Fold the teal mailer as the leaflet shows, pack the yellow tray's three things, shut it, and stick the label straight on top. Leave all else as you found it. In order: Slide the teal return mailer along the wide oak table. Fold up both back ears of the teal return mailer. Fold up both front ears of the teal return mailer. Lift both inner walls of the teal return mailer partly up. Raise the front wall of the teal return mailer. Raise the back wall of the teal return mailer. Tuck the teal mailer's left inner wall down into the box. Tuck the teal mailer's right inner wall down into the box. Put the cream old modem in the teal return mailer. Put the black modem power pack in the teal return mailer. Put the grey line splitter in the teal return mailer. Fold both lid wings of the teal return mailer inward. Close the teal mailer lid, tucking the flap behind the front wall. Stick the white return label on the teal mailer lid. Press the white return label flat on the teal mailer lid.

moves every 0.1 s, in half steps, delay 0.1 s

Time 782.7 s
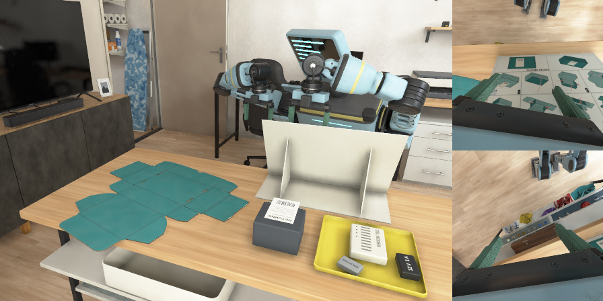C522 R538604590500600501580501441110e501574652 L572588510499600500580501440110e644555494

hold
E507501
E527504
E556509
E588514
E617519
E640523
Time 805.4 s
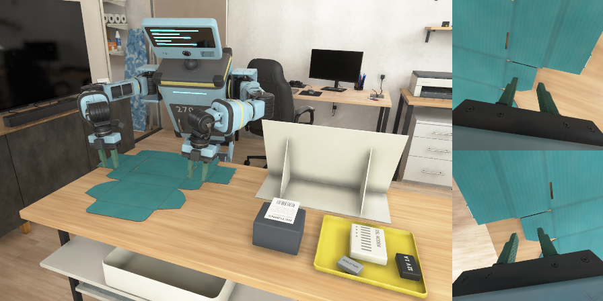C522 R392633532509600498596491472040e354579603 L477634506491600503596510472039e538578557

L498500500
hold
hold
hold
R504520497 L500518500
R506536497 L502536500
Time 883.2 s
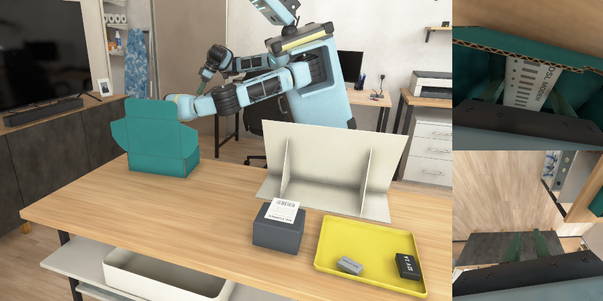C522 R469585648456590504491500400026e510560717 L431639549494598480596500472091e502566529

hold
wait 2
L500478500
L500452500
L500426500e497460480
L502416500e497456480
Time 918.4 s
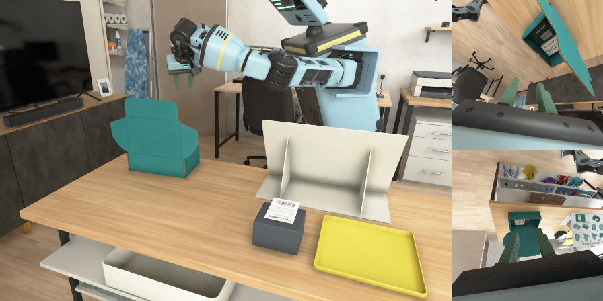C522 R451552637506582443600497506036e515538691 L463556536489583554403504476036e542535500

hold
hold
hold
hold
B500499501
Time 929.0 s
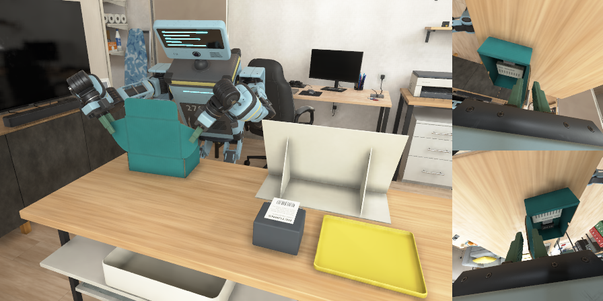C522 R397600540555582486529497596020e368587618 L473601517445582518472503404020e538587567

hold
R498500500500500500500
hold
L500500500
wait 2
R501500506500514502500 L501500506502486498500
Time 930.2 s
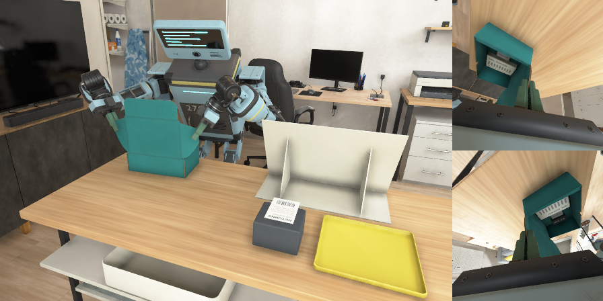C522 R400600544544582465565497576003e360596625 L473601522444582495512502401002e548596569

R533498522498580502500 L487504535501418496500
R536500517498582502500 L480504534500418498500
R539502513494580501500 L476506533498420498500
R541502510492576502500 L473508530496424501500
R538502509490570502500e537484462 L473508528493430504500e451490489
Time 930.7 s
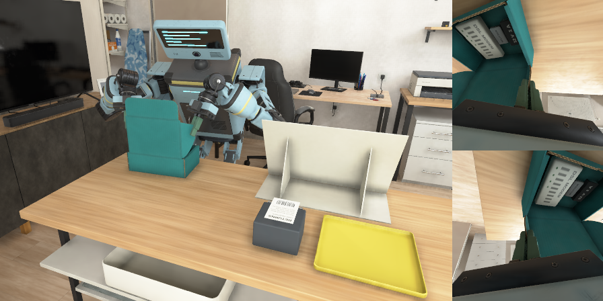C522 R408600549506581442599500510003e360600627 L469601531464581455577499437002e550601571

R536504505488560500500e526464466 L474510523491438506500e463470487
R527506505486542501500e512464479 L481512520489456506500e480468490
R522508508482528502500e508484490 L487514517485472507500e489488496
R517516515473514505500e497510507 L496522519475488509500e509516504
R514524522463502511500 L502530522463496511500e527536513
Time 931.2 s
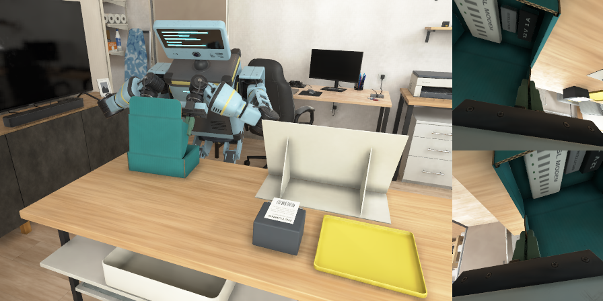C522 R415603552476569432594498465003e365596622 L465603537483569430597501477002e544598569

R513530524458496514500 L505536524458500512500e536544517
R511532522460496514500 L504538522459502510500e534542518
R509530517466498513500 L502534518465502509500
R508524511474498511500e498540519 L500530512473502507500e516540517
R507514505485498507500 L499520506484502503500e509530513
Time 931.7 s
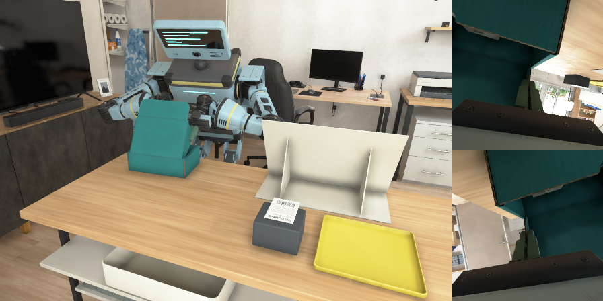C522 R417610558470538412594496466003e361607629 L466611542477538410597504476002e552609574

R504506501
hold
hold
R504500497500498502512
hold
R504500497
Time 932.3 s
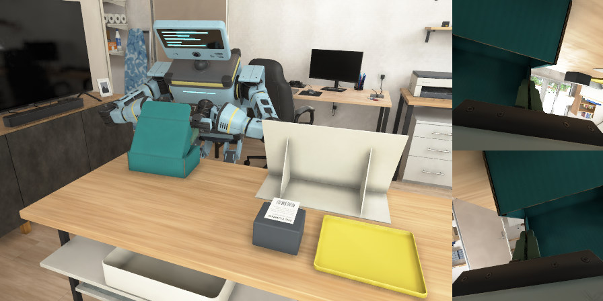C522 R417611558470535411594496466003e361608630 L466611543476535409597504476002e552610574

hold
R505500517
R517502558
R508492574511494502509
R473472548528482507500
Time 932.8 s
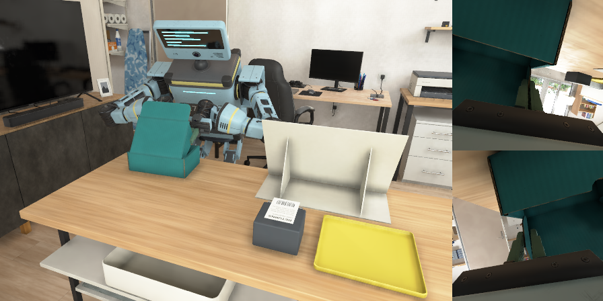C522 R419611563471535411594497467015e362609630 L466611543476535410597504476002e552610574

R442454517541470510516
R435448502547464511500
R448446494545460514508
R471448479541454512500
R489450465539450511508
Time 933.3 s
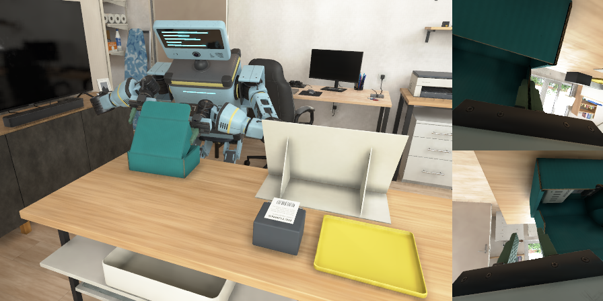C522 R407598569491565424599514500041e347592640 L466611543476535410597504475002e552610574

R496452460537450511500
R498450460535448512508
R497450462535448512500
R499452464533448512507
R509456464531446510500
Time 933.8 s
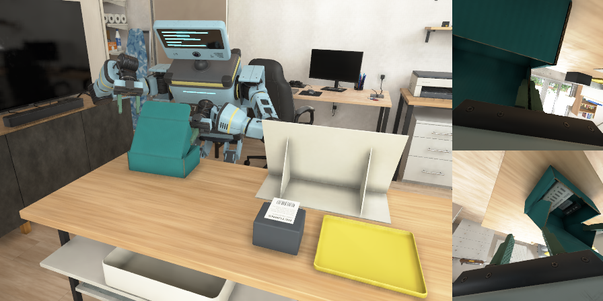C522 R406586559512585448588515545057e351581633 L466611543476535410597503475002e552610574

R522464465526444507504e557446448
R542472467519442502500e562448451
R557476470512442500504e561450457
R568482470510442498500e573456457 Le498504498
R576486471508452498500e583464455
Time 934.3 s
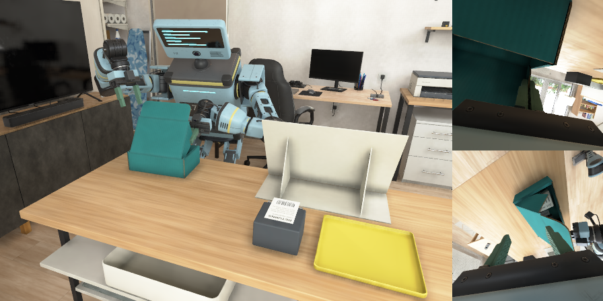C522 R416576550529594481547503588072e371565616 L466611543476535410597503475002e552610574

R600492470504470499500
R622502470502486500500
R633508470
R618512477
R570520503
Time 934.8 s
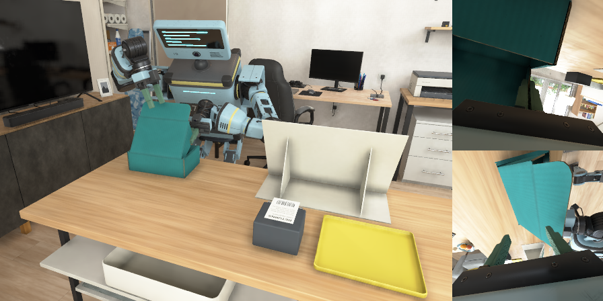C522 R446576542533594491528500596072e396560606 L466611543476535410597503475002e552610575

R527528523
R504534530e458528506
R505538527
R506544521
R505550517
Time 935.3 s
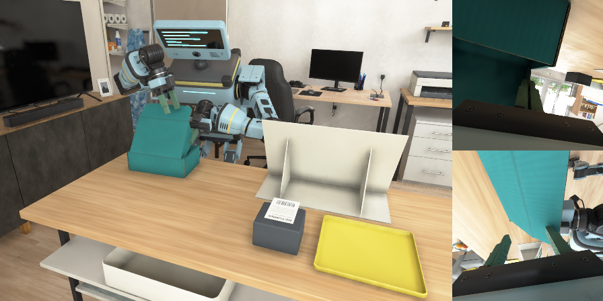C522 R453583548533594490528500596072e390567607 L466612543476535410597503475002e552611575

R502550512
R502546508
R498538500
R497528496
R497524494
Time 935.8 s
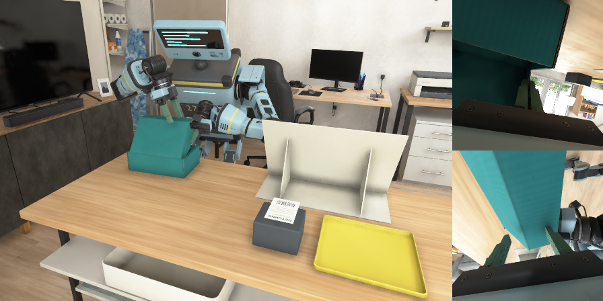C522 R454591550534594491528500596072e388572607 L466612543475535410597503475002e552611575

hold
hold
hold
L500494498494498501500
L500492498484498503500
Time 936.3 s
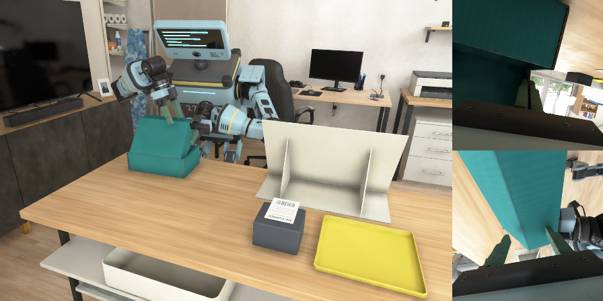C522 R454592550534594492528498596072e388573607 L466613543475534409597503474002e553611575

L500492500479498506500
L498492502479498506500
L499494504485500505500
R497510496
hold
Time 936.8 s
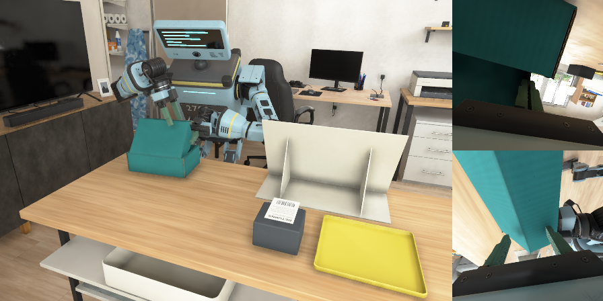C522 R454594550533594492528499596073e388574607 L466612542476520405597503476003e553613576

L499498504
R497506496
R497508494498504500500
R497512494498508500500
R499518494
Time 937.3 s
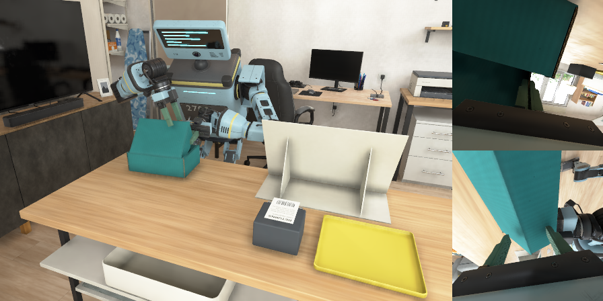C522 R454594550533594491529499596073e387574607 L466612542476520405597503476002e553613576

R499520496
R500516498
hold
hold
hold
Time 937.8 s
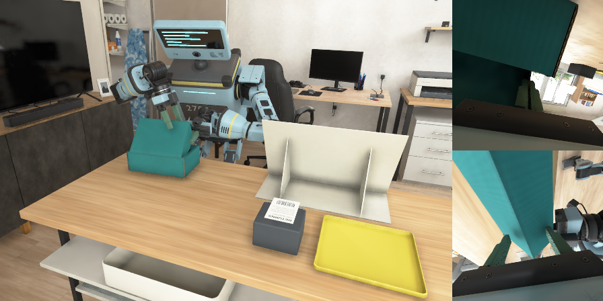C522 R454597550533594490531499595072e387576607 L466612542475520405597503476002e553613576

L498500502500500500512
hold
hold
hold
L505502517
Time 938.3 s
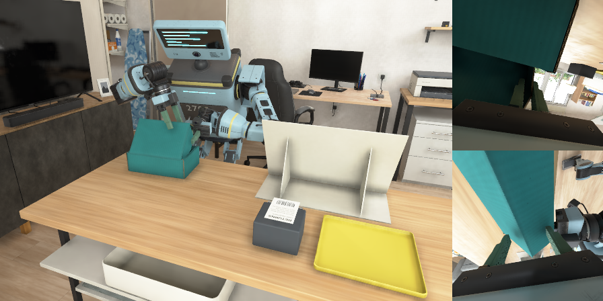C522 R454597550533594490531499595072e387576607 L466611543475520405597503476014e553613576

L519502557e505506503
L534504569510504498500
L542510537532510498500
L547514499551514498500
L549514478557516501500e589458515
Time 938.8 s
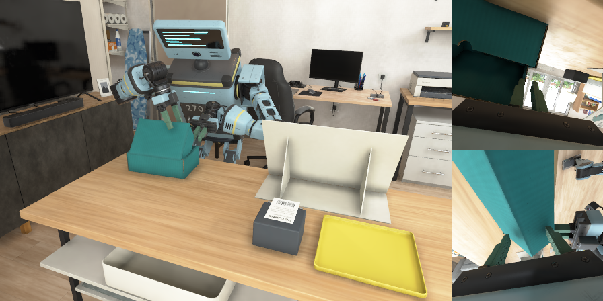C522 R454597550533594490531500595072e387576607 L473612552471534410596506471014e558614577

L548514466556516507495
L547512450558514515500
L537514438558512517500
L514514428556516516500
L493512422553520512500
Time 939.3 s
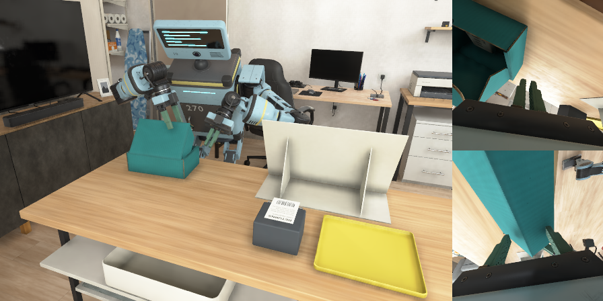C522 R454597550533594490531500595072e387576607 L485616537454572447589533468009e580603583

L477510423549520509500
L469512427544518506491
L469512435538518505500
L470510443534516506500
L474508448531514504500
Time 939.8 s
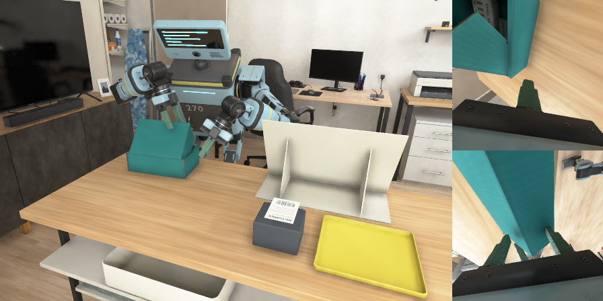C522 R454597550533594490531499595073e387576607 L478619520445582483582549470000e566601576

L470510453527512505500
L463516467521512504500
L457522476519510504500
L453524479517510505500
L446526486517508505500
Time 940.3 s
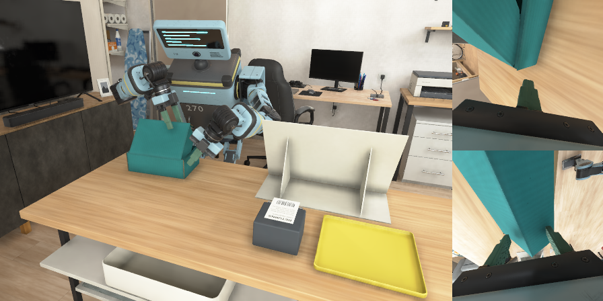C522 R454597550533594490531499595072e387576607 L468623511441580509576559473000e544596569

L428536508515508503500
L423542525511508504500
L452528528506504501500
L490510520502500500500
L507502513
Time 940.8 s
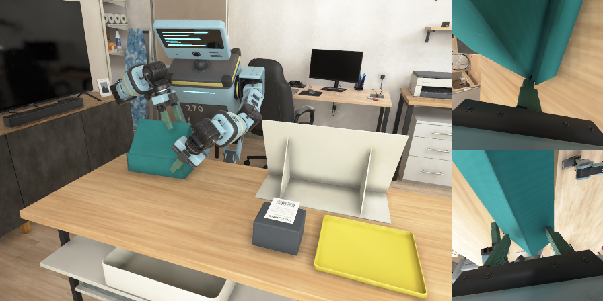C522 R454597550533594490531499595072e387576607 L454630515440577521573564475000e526596569

L505502507
L501500504
hold
hold
R498506498 Le506494499
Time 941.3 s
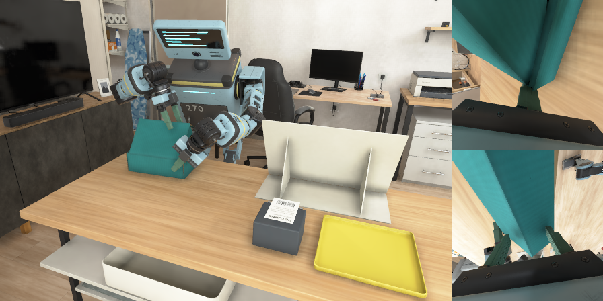C522 R454597550533594490531499595072e387576607 L454630516439577521573564475000e528597569

R495516497 L502500502500498500500
R495528495496498503500 L507500505500494500500
R493536495483502507500
R493538495469510510500
R493538493477508507500
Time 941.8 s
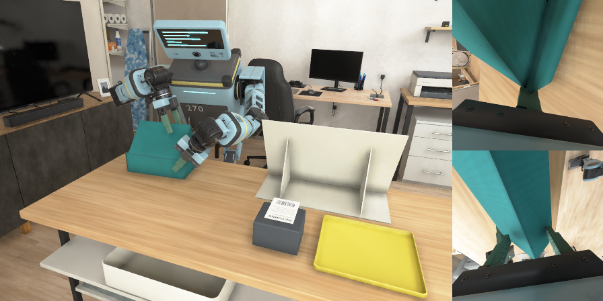C522 R453602549530594482532508594073e385578608 L455631517439577519573564477000e532598569

R494538489
R493536487
R494534489498502500500e493508504
R495528493494502501500e491508504
R498524498493502504500
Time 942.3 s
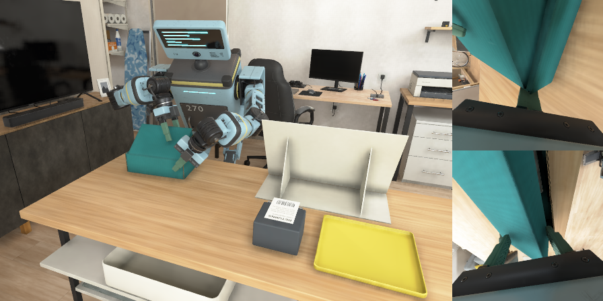C522 R452611548528592473535516592073e381583610 L455631517439577519573564477000e532598569

R499526504491504504500
R502524512491504504516
R511518522498502500500 L500500500
R518508531506500499527
R517508533514496497500
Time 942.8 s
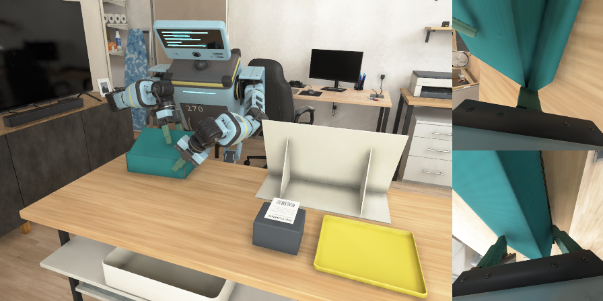C522 R454615552525592469536521591105e379586611 L455631517439577519573564477000e532598569

R514510528517494495500
R506518519517494495500
R502524512515494495500
R502528508513496495500
R501528504510498498500
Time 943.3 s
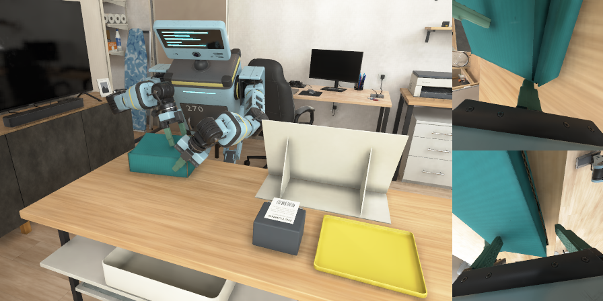C522 R456618557530593481533509594108e379589611 L455631517439577519573564477000e532598569

R500526502
R500522500
R500518500
R500514500
hold
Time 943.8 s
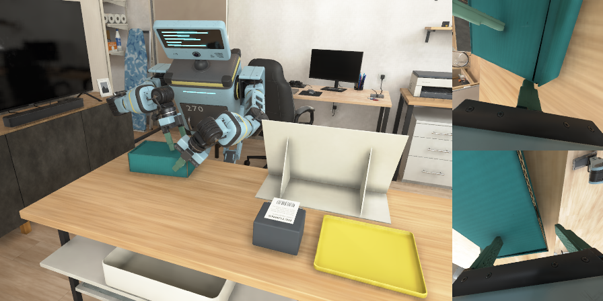C522 R456622557530594481532509594108e379591611 L455630517439577519573564477000e532598569

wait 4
L500502498
hold
hold
hold
R500490500 L495500487
R500468500 L499492476
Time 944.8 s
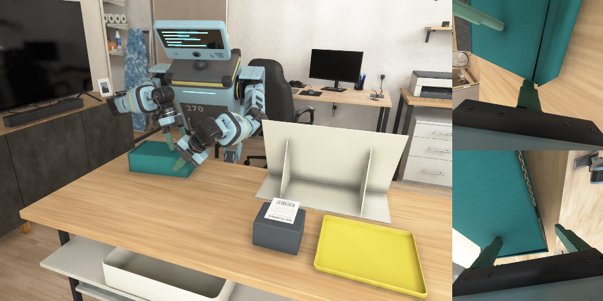C522 R456622557530594481532509594108e379591611 L455631517439577519573564477000e532598569

R500440498e507462493 L534440467
R497430494498500500476e501454496 L570394470498504500500
R475442466477500509500 L564410504483520497500
R450462432457500519460 L535460542470540494500
R434470415445502523468 L514488560464550491500
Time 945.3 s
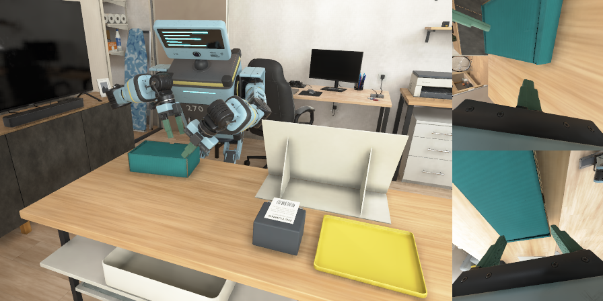C522 R452608552526592472532519593084e379582610 L466614513442579519571561465000e533588567

R434472413443502523469 L512490561464552493500
R437474417441502524500 L514490560464552493500
R437480417442502526491 L514488558462552493500
R437488419444502525500e474510515 L514488558464550493500e540496504
R438494421443502523494e476516515 L513488558464550491500
